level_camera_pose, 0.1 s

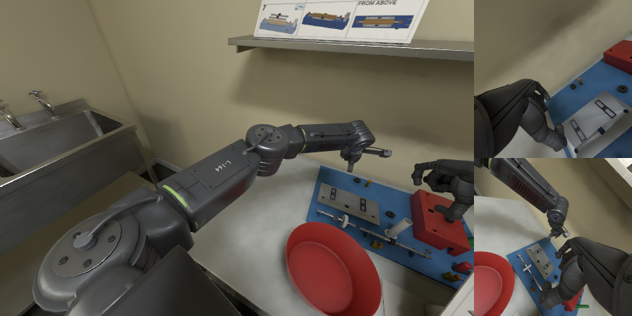R 366 266 191, 0 100 0, 18 0 98, 31, tips 13 9 91, 13 70 91, 6 37 63, -8 34 55, -18 32 50. L 429 424 443, 16 98 -11, -57 0 -82, 31, tips 13 -9 91, 13 -70 91, 5 -36 63, -8 -33 56, -18 -33 50. Base. Head 41 40. Camera 633, 0 65 76, 100 0 0
R591567298500600500518500598031t500500500i500500500m500500500r500500500l500500500 L607606361516598489443500418031t500500500i500500500m500500500r500500500l500500500 B500500500 E500500

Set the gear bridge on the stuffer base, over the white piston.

R592573298 L607612361516598489443500418032t500501500
